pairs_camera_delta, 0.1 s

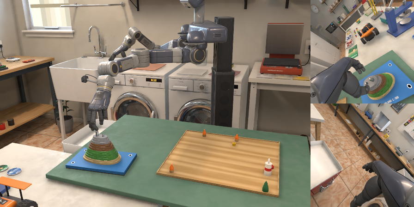R -240 -257 2029, 3 94 33, -100 3 1, 96, tips 15 -12 123, 21 106 124, 4 106 125, -13 107 122, -28 104 102. L -235 87 1239, 4 95 32, 28 -32 91, 43, tips 15 -17 124, 24 -75 126, 7 -75 126, -10 -41 60, -22 -40 54. Base. Camera 657, -3 -94 -33

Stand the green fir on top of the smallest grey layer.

R: position x=+0 y=+0 z=+0 thumb thumb_x=+0 thumb_y=+0 thumb_z=+0 | L: position x=+6 y=-19 z=+1 rotation rx=+0.4 ry=-0.2 rz=+0.3 grip=-2 thumb thumb_x=+0 thumb_y=-2 thumb_z=+0 index index_x=+0 index_y=+0 index_z=-1 middle middle_x=+0 middle_y=+0 middle_z=+0 ring ring_x=+0 ring_y=+1 ring_z=+4 little little_x=+1 little_y=+1 little_z=+4 | base forward=+0 left=+0 turn_left=+0.0
